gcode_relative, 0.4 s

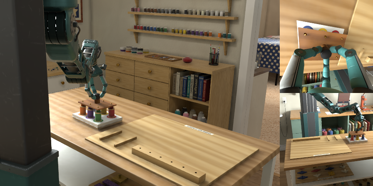R 629 210 969, 1 -22 -98, -65 -74 16, 25, tips 0 -22 152, 17 10 152, -18 10 152. Base. Camera -633 -582 1404, 88 40 -27, 42 -91 2

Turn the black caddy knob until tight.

G91 G1 X-0.2 Y-0.2 Z-0.5 A0.1 B-0.1 C-3.2 S27.2
M100 (thumb) 0.0 -12.6 4.8
M100 (index) 15.8 7.9 7.6
M100 (middle) -15.8 8.4 7.6
